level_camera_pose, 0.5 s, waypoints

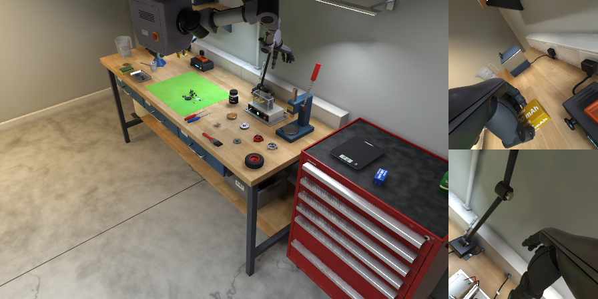R 291 842 1860, 0 100 0, 69 0 72, 96, tips 15 -12 123, 26 105 124, 5 106 125, -16 106 122, -40 102 103. L -341 1019 2487, 0 100 0, 61 0 -79, 33, tips 15 -22 124, 23 -70 125, 5 -69 125, -13 -68 122, -32 -65 110. Base. Camera 1152, -2 61 79, 100 3 0
R573711715500600500569500572096t500500500i500500500m500500500r500500500l500500500 L415755872500600500561500421033t500500500i500500500m500500500r500500500l500500500 B500500500

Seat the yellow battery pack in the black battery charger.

L429752874500600500498500400018t502475493i499515496m500508498r500504499
